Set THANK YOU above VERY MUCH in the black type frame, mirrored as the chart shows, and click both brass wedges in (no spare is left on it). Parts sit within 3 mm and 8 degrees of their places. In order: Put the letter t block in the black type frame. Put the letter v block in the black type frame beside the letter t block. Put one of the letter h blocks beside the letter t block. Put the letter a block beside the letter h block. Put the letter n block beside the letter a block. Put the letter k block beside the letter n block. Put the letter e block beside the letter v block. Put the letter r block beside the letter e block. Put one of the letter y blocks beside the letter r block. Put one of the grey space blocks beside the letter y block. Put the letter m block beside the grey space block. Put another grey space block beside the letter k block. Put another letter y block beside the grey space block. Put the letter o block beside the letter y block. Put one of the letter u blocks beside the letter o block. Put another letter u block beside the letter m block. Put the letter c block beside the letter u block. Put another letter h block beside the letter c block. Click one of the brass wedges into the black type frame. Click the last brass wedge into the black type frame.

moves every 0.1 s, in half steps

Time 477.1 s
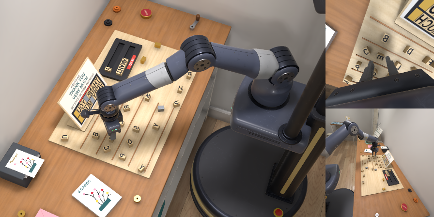C557 R467891473500600500462500593036e541793493

R503482501500580500500
R504484501500574500500
R506494500500552500500
R508502499500530500500
R506508500500514500500
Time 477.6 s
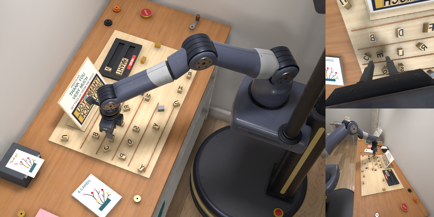C557 R468888472500600500526500596036e541791493

R504508501
R503506501
hold
hold
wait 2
R503512501
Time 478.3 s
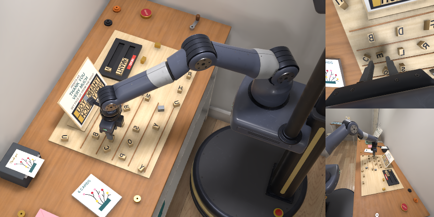C557 R468890472500600500528500596036e541792493

R503528501
R501540504
R501540502
R503532501
R503518501
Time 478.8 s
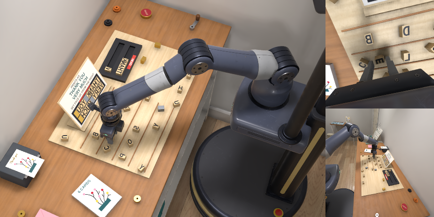C557 R468899473500600500528500596036e539797492

hold
R503500501
R502498499500502500479
hold
hold
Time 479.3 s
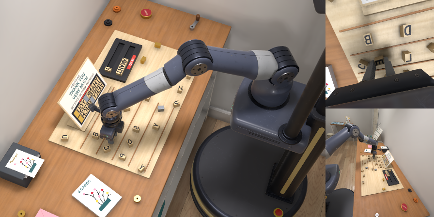C557 R468901473500600500529500596025e538798492

hold
hold
hold
R503482501
R503466503
R509450508498498501500
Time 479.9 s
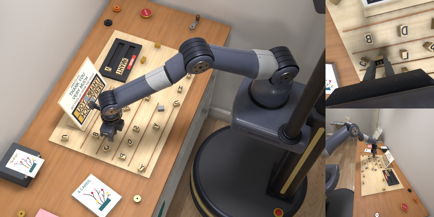C557 R469896473500600500529500596024e539795492

R516446518500494500500
R536452541500484500500
R560468562500472500500
R578482584500456500500
R584492601500440500500
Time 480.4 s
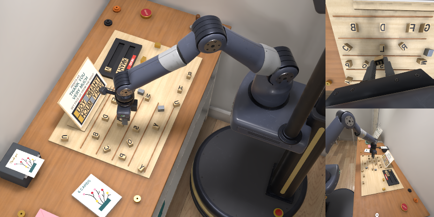C557 R480887486500600500507500600024e548778500

R565498615502434499500
R539498626502434499500
R503498630502434499500
R470498632502430499500
R444500624502432499500
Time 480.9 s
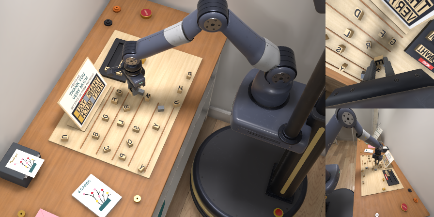C557 R485887523500600500441500581024e551773517

R430500620500432500500
R427498617501432502500
R428498614501436502500
R436500601503450501500
R446504587503464501500
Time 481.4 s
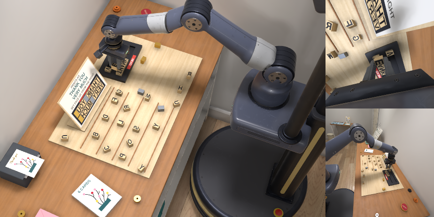C557 R467887551501600500409501540024e541790533

R461512561501480502500
R476520537501492502500
R489518518
R497514505
hold
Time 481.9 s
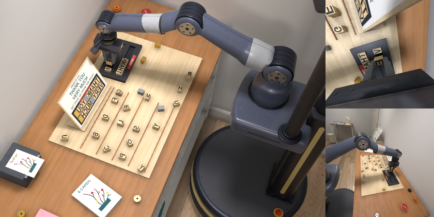C557 R461892560500600500405500531024e537802538

hold
hold
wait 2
R501508502503500510500
R501518504506500517500
R503520501505500515500
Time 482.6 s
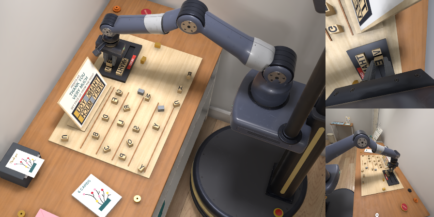C557 R461895560492600503405492531024e538799538

R504520501
R504514499
R504508499497500497500
R501508497494500489500
R499512496494500483500
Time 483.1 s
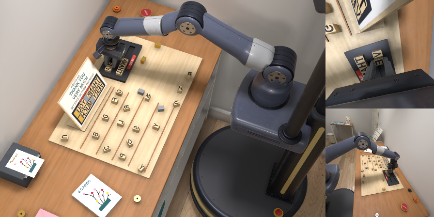C557 R461898560496600501405496532024e537801538

R499510496496500489500
R501504497499500496500
hold
hold
R502498499500500500510
R502498499500500500509
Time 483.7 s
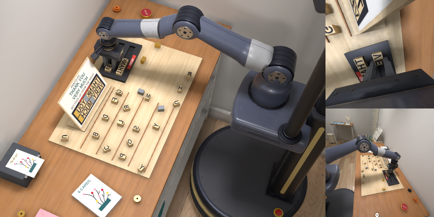C557 R461900559500600500405500532025e535806538

hold
hold
R501496502
R501486502
R504472499500502500500
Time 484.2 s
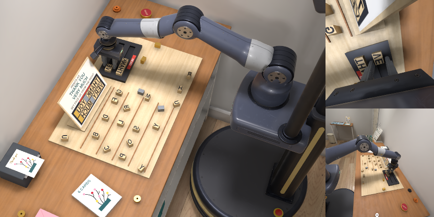C557 R461898559500600500405501532033e536806538

R507454489500514500500
R511446477500528500503
R517458463500552500500
R522472451500576500500
R523484442500586500500
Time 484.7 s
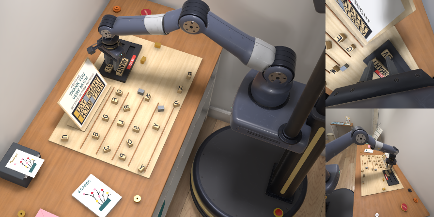C557 R464888552500600500425500566036e539794534

R523490442500588500500
R525494441498588501500
R525496441498588501500
R524498439500590500500
R525498441500590500500
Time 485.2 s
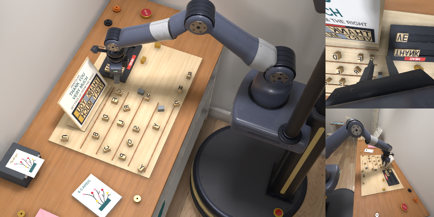C557 R470887535500600500498500600036e543785525

R525498441498592501500
R524498439498590501500
R524498439497590499500
R525500441497588499500
R526500443500580500500
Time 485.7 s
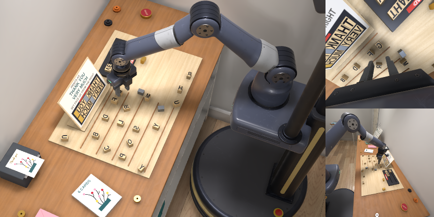C557 R477887517500600500579500561036e546779517

R524500444500568500500
R522502451500544500500
R519506460500522500500
R511510477
R506510494
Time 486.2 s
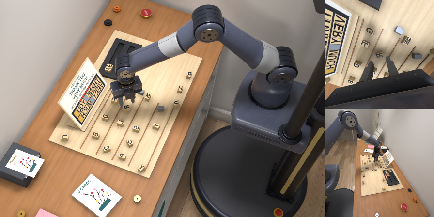C557 R481889507500600501593500536036e548777510

R503506501498500501500
hold
hold
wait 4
R500512500
R500526500500502500500
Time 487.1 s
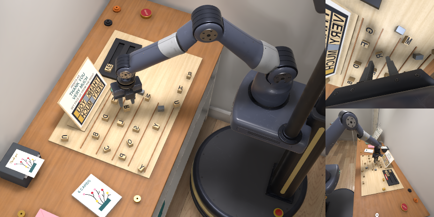C557 R481891507500600500593500536036e547778511

R501538502
R503542501
R503534501
R503518501
hold
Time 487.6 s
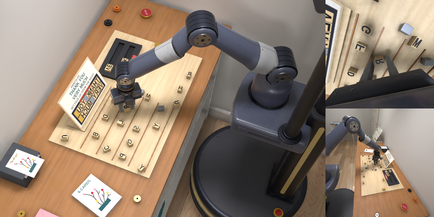C557 R480900507500600500593500535036e543783510

R503500501
R503500501500500500479
hold
hold
hold
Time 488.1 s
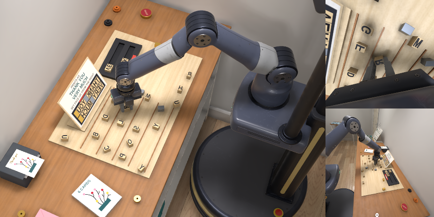C557 R480900507500600500593500535025e543784510

hold
hold
R502484499
R503470501
R502454506500498500500
R498446513500490500500
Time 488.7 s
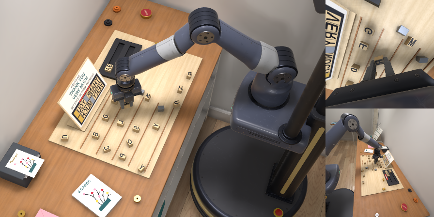C557 R480893507500600500593500537024e545780511

R493454530500470500500
R488468548500450500500
R485480557500432500500
R483488563500418500500
R482496561500416500500
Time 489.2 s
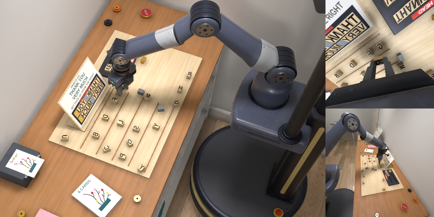C557 R476887521500600500556500583024e546779517

R483498563501414502500
R485498562501416502500
R483496564503414501500
R482498561502416499500
R482498561500414500500
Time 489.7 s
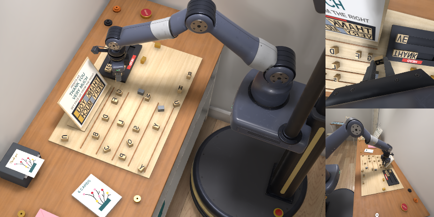C557 R470887538500600500479500598024e543784526

R483498564500412500500
R483498563501414502500
R482500561501416502500
R483498563502416499500
R484500560502428499500
